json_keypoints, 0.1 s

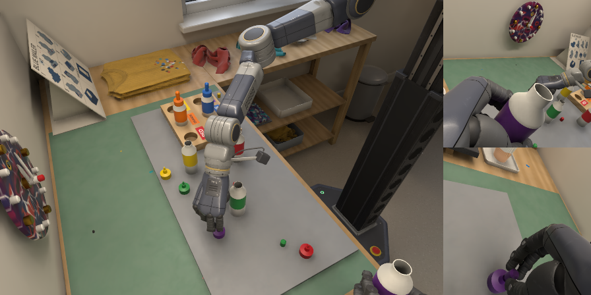R 643 64 63, 1 2 -100, 65 76 2, 5, tips 15 37 124, 23 58 125, 6 55 125, -10 43 56, -22 42 51. L 522 373 260, -30 -82 -49, -94 34 0, 19, tips 15 -27 124, 24 -59 125, 7 -63 124, -10 -43 56, -22 -42 51. Base. Camera 805 423 731, -31 -63 -71, -89 45 -1
{"right": {"points": [641.4, 61.6, 182.7, 635.2, 54.5, 62.4, 651.2, 73.4, 63.0], "thumb": [14.7, 36.8, 123.8], "index": [23.4, 58.4, 124.8], "middle": [5.6, 54.8, 124.5], "ring": [-9.9, 43.2, 55.7], "little": [-21.7, 41.7, 51.0]}, "left": {"points": [557.0, 471.2, 318.9, 503.0, 379.8, 259.7, 540.0, 366.4, 259.7], "thumb": [15.1, -26.6, 123.8], "index": [24.3, -59.3, 125.0], "middle": [6.5, -62.6, 124.2], "ring": [-10.1, -43.2, 55.8], "little": [-22.2, -42.0, 50.8]}, "base": [0.0, 0.0, 0.000]}

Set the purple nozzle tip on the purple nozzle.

{"right": {"points": [641.3, 61.5, 178.3, 636.2, 55.7, 58.1, 649.1, 71.0, 58.5], "thumb": [15.6, 46.1, 120.9], "index": [22.4, 53.4, 123.2], "middle": [6.3, 52.1, 123.4], "ring": [-10.0, 43.5, 55.4], "little": [-21.0, 40.8, 51.9]}, "left": {"points": [557.9, 471.2, 318.7, 511.1, 377.1, 259.5, 533.5, 369.0, 259.5], "thumb": [16.1, -37.5, 121.8], "index": [23.3, -53.7, 123.5], "middle": [6.1, -56.8, 121.7], "ring": [-10.3, -43.5, 55.8], "little": [-21.5, -41.2, 51.5]}}
